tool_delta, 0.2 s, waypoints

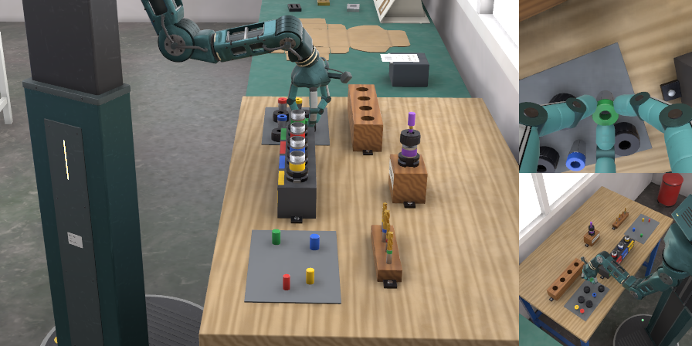R 118 791 2005, 0 100 -1, -80 0 -60, 19, tips 0 -18 152, 15 9 152, -16 9 152. Base. Camera 849, 0 42 91, 100 1 0

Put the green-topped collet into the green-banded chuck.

R503503460500500500485t500512494i484491491m516490491 B500500500
